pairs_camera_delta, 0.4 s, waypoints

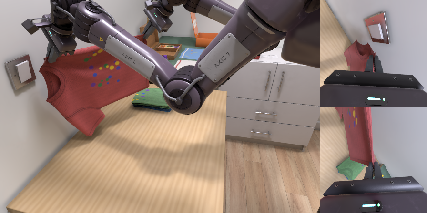R -61 -296 941, -55 50 67, -55 -82 15, 4. L -336 -153 704, -54 48 69, -55 -82 15, 4. Base. Camera 595, -1 -86 -51

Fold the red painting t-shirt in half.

R: position x=+0 y=+0 z=+0 rotation rx=-0.4 ry=+0.2 rz=+0.4 grip=-1 | L: position x=+1 y=+0 z=+0 rotation rx=+0.1 ry=+0.8 rz=+0.2 grip=-4 | base forward=+0 left=+0 turn_left=+0.0
